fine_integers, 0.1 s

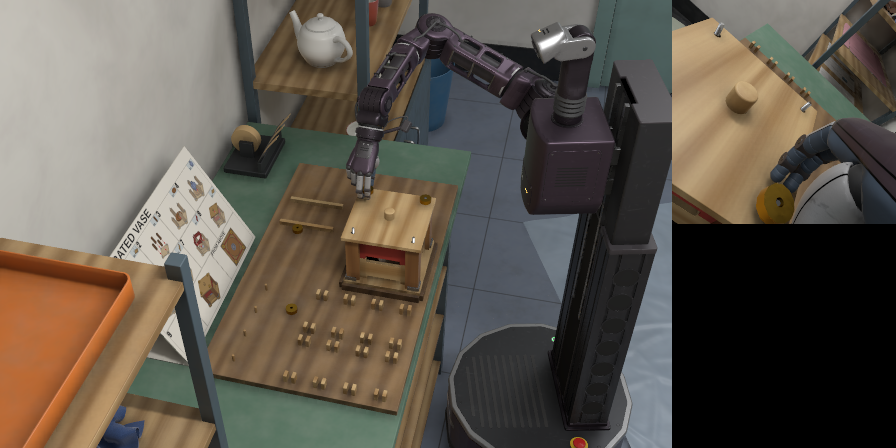R 482 -6 190, 0 -1 -100, 33 94 -1, 32, tips 12 17 104, 20 62 105, 5 62 105, -8 34 55, -18 32 49. Base. Camera 491 1536 1468, 3 -74 -67, -100 -1 -4
48237,-593,19027,5206,30942,-106,3226,1202,1722,10406,1971,6173,10513,550,6241,10500,-811,3422,5530,-1806,3211,4924,0,0,0

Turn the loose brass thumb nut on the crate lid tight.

48342,-699,18979,-2161,31297,-71,3203,1213,1703,10408,1972,6128,10512,549,6255,10497,-812,3424,5568,-1797,3291,4987,-28,-18,-5
